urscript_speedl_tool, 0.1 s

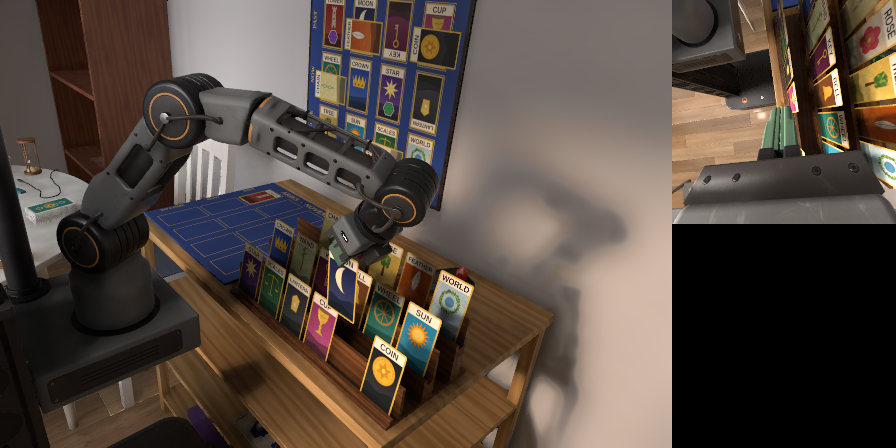R 33 382 685, -41 78 47, 75 -1 66, 0. Base. Camera 635, 3 44 90, 100 -6 0

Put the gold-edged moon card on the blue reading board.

speedl(in_tool([0.193, -0.010, 0.132, 0.08, 0.09, 0.07]), a=5)
rq_move(255)
set_base([0.000, 0.000, 0.00])
